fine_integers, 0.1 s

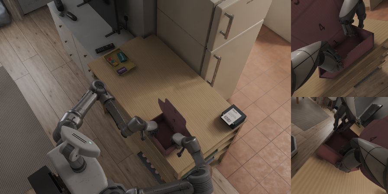R 606 -93 864, 1 0 -100, 7 100 0, 8, tips 16 37 133, 25 61 134, 6 61 133, -11 47 60. L 539 55 877, -5 0 -100, -98 20 5, 0, tips 17 -44 133, 23 -57 134, 7 -55 134, -11 -47 60. Base. Camera 28 -564 2549, 33 44 -84, 78 -63 -2
60569,-9270,86421,1104,31310,-2,781,1645,3735,13336,2474,6135,13410,616,6138,13267,-1073,4718,5976,53907,5535,87686,19627,-24079,-483,0,1749,-4372,13329,2334,-5719,13450,652,-5488,13385,-1106,-4703,6023,0,0,0

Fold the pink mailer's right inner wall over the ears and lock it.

60556,-9328,89505,1522,31444,217,1063,1645,3535,13336,2474,6435,13410,616,6438,13267,-1071,4710,6001,53890,5753,86725,19638,-24032,-628,0,2343,-8441,10941,2097,-3740,12465,462,-3593,12206,-1105,-4710,6026,-6,-17,-6
